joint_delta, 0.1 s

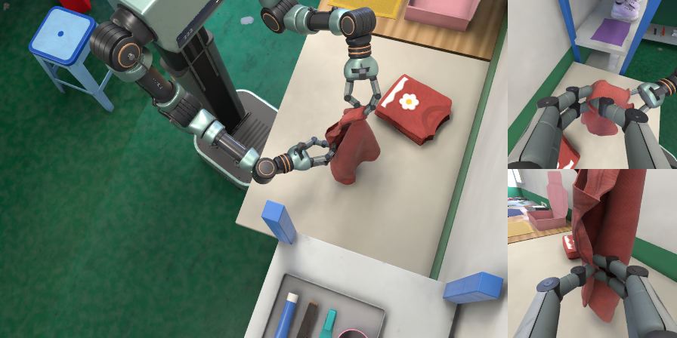R joints 8 -4 67 75 -60 -18, 541 -3 214, 42 86 -29, 91 -39 17, 0, tips 0 -4 142, 12 8 144, -12 8 145. L joints 19 -7 108 27 -90 46, 594 81 421, 51 -54 -67, -78 -63 -8, 0, tips 0 4 142, 12 -8 145, -12 -6 144. Torso joints 938. Base. Camera 873 -413 1695, -31 13 -94, 76 63 -16

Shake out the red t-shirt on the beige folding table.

R488512568447492541500t500516491i500486494m500486493 L506500501488492458501t500484491i500516493m500513494 B500500500
